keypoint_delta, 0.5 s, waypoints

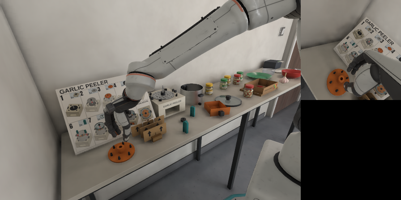R -155 375 488, -1 100 0, -76 -1 65, 38, tips 21 37 177, 34 96 178, 9 96 177, -14 57 94, -30 55 85. Base. Camera 463, -4 42 91, 100 8 0

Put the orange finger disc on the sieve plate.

R493546490503499498496499503t500500500i500499500m500500500r500500499l500500500 B500500500
